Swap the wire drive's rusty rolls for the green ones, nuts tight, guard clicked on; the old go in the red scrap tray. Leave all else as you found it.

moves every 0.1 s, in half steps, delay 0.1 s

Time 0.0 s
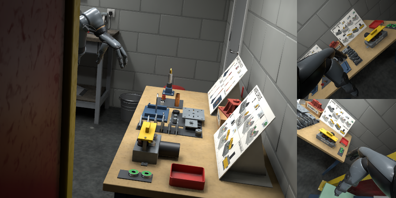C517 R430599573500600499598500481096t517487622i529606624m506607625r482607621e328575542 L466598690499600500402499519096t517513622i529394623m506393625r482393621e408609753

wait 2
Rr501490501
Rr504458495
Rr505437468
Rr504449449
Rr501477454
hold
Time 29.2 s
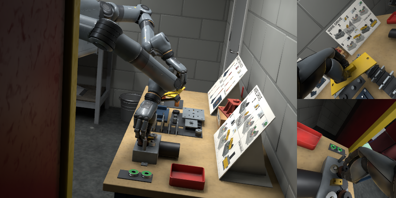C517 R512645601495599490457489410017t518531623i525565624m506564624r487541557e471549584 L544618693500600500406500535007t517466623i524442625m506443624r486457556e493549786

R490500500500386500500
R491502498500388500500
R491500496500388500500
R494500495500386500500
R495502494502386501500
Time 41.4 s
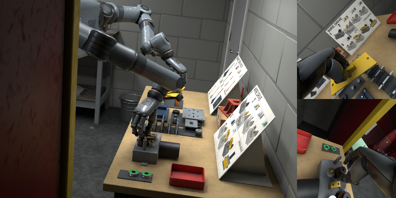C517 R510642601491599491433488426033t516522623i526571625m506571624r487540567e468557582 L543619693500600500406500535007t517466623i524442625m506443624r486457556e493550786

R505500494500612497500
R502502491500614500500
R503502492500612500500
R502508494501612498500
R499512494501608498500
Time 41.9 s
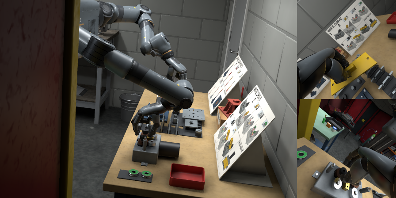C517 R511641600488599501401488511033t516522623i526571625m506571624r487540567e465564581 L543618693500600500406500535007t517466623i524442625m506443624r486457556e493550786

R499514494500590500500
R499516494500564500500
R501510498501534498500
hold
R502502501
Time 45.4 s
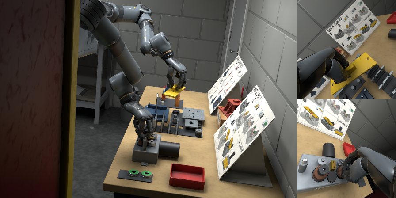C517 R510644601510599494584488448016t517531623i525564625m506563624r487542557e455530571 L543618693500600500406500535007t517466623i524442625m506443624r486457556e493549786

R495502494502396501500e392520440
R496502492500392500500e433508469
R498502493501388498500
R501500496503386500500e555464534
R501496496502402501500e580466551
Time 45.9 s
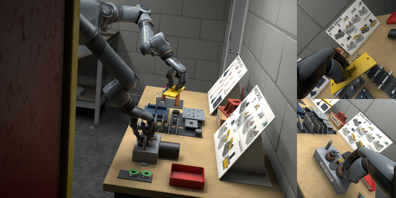C517 R510645601511599504590489542016t516531623i525564625m506564624r487542557e439528562 L543618693500600500406500535007t517466623i524442625m506443624r486457556e493550786

R502494497502422501500e574476551
R501494498502452501500
hold
hold
R498498499500500500500t503522492r500501499
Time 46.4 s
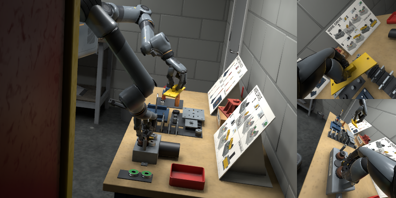C517 R510644600506599509552489585016t516531623i525564625m506564624r487542557e453524571 L543618693500600500406500535007t517466623i524442625m506443624r486457556e493550786

Rt502515495i499490497m500492497
R500492500t502516495
R500480500500504500500t503518495i499489497m500491497
R507460498500532500500t503517495i499490497m500492497
R516446495502568501500t503517495
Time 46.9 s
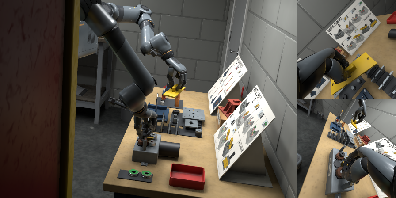C517 R510642600506599509553489584017t516530623i525564625m506564624r486543556e452522571 L543618693500600500406500535007t517466623i524442625m506443624r486457556e493550786

R534454488503592500500t503519494i499490497m500492497
R552480482500598500500t503522492i499488496m500490496
R564498476500600500500t503524491i499487496m500489496
R569502472500600500500
R569502469500600500500i499487495e518564489
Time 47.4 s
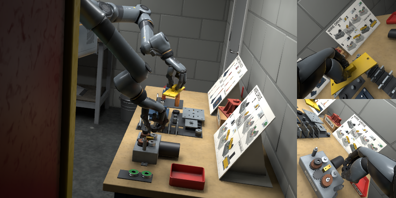C517 R519633597511599503594489531017t516531623i525564625m506564624r486543556e442521566 L543618693500600500406500535007t517466623i524442625m506443624r486457556e493550786

R568502474500600500500
R559526485498592499500
R544560491498580499500
R528590496498562499500
R512604497498542499500
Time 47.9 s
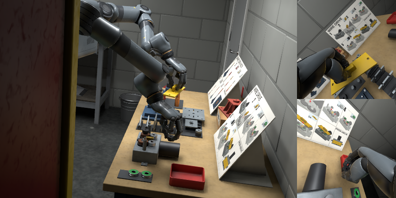C517 R537639590508599494580490440016t516531623i525564624m506564624r486543556e456537570 L543618693500600500406500535007t517466623i524442625m506443624r486457556e493550786

R501596498498526499500
R499574502500514497500
R500546503
R500528503498502499500t505523491i499487496
R500514503t504516495i499491498m500492497
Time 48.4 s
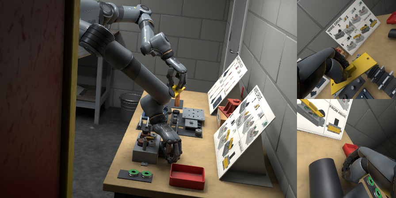C517 R539660589507599492564489424016t516531623i525563624m506564624r486543556e465554578 L543618693500600500406500535007t517466623i524442625m506443624r486457556e493550786

R499506502500500500500
R498502499i499490497
Rt502518494i499489496m500491496
Rt502515495i499490497m500493497
Rt501507498i500496499m500497499
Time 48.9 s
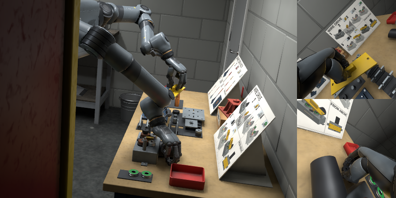C517 R539662590507599491563488423017t517531623i525564625m506564624r486543556e465555579 L543618693500600500406500535007t517466623i524442625m506443624r486457556e493550786

Rt501500500i500501500m500501500
Rt500499500i500501500m500501500
Rt500499500i500502500m500502500
Rt500498500i500502500m500502500
Rt500496500i500504500m500504500
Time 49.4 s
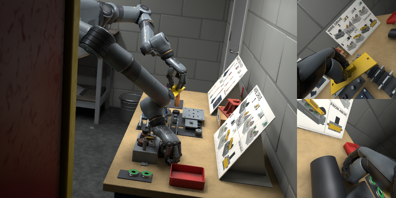C517 R538662590507599491563488423021t517529623i525566625m506566624r486543556e465555579 L543618693500600500406500535007t517466623i524442625m506443624r486457556e493550786

Rt500493500i501506500m500506500r500498504
Rt499491501i500504500m500504500r500497506
Rt499491501i500501500r500498508
Rt499492501
R500490500506502505500t499493501r500500504
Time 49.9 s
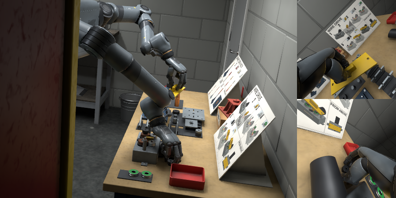C517 R539662589507599491563489423030t517525623i526572625m506572624r487540561e465555579 L543618693500600500406500535007t517466623i524442625m506443624r486457556e493550786

R501470498513504510500
R504432498511518508500t500500501
R500398500506538505500t500503500r500500501
R495386504502560501500t501504499
R487394507499576502500
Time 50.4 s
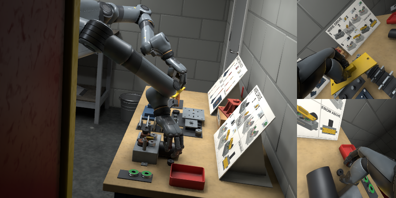C517 R539652589502600498556497417036t516519624i526571625m506572624r487540566e464548576 L543618693500600500406500535007t517466623i524442625m506443624r486457556e493550786

R479428511500590503500
R469468514500598503500
R463492515500602503500
R461498515499606502500
R459500514499606502500
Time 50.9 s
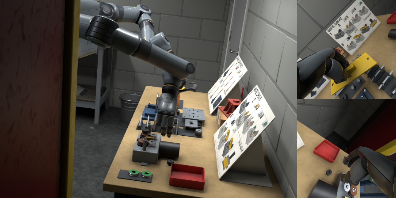C517 R533633592500600498482498402033t517522623i526571625m506572624r487540567e469547582 L543618693500600500406500535007t517466623i524442625m506443624r486457556e493550786

R458502516500604503500
R459500517500606503500
R461500515499604502500e492522494
R460500512499604502500e483514479
R460500512502606501500
